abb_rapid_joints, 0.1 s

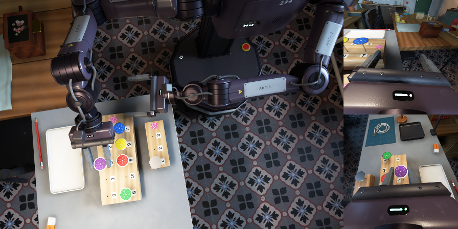R joints -42 67 72 109 -69 -7 -94, 477 -547 126, 78 -3 -62, -4 -100 0, 37. L joints 64 -17 -88 78 -19 -3 -118, 273 -440 52, -17 -95 -25, -98 18 -2, 110. Torso joints 536. Camera 531 -356 943, -19 4 -98, 16 99 1
T_ROB_R: MoveAbsJ [-42.4,67.2,72.4,108.6,-68.9,-6.8,-94.2], vmax, fine, tool0;
T_ROB_R: g_MoveTo 36.7;
T_ROB_L: MoveAbsJ [63.6,-17.0,-88.2,77.9,-18.8,-2.5,-118.1], vmax, fine, tool0;
T_ROB_L: g_MoveTo 110.0;
Set_torso [536.4];

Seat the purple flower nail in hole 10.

T_ROB_R: MoveAbsJ [-42.3,71.8,70.6,109.8,-67.7,-8.2,-88.8], vmax, fine, tool0;
T_ROB_R: g_MoveTo 26.8;
T_ROB_L: MoveAbsJ [63.5,-17.1,-88.3,77.4,-19.7,-2.4,-117.3], vmax, fine, tool0;
